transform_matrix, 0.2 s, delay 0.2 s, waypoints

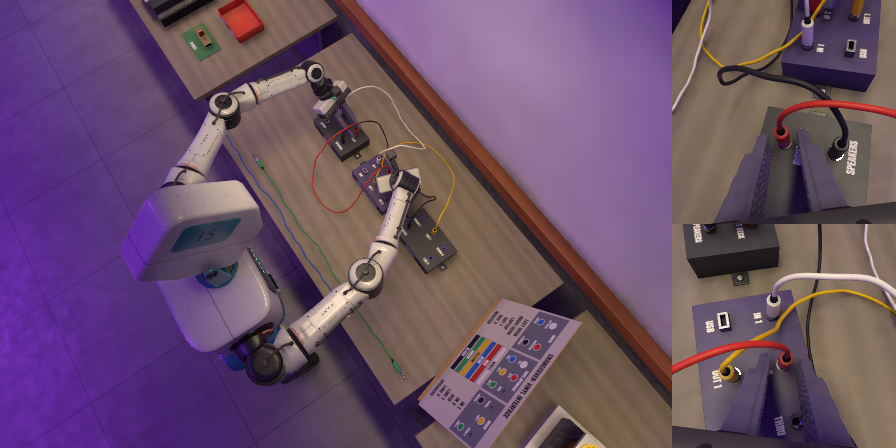R 640 99 71, 16 47 -87, 95 -32 0, 28. L 634 312 70, 22 -54 -81, -93 -36 -1, 27. Base. Camera 237 -371 1459, 11 29 -95, 84 -53 -6
right matrix: 0.278 0.947 0.160 0.640 0.824 -0.321 0.467 0.099 0.494 0.002 -0.869 0.071; gripper: 0.028
left matrix: 0.293 -0.931 0.218 0.634 -0.755 -0.365 -0.545 0.312 0.587 -0.005 -0.810 0.070; gripper: 0.027
base: 0.000 0.000 0.000

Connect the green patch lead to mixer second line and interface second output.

right matrix: 0.281 0.947 0.157 0.627 0.826 -0.322 0.463 0.071 0.489 -0.001 -0.872 0.111
left matrix: 0.296 -0.932 0.211 0.621 -0.749 -0.363 -0.554 0.327 0.593 0.006 -0.805 0.109
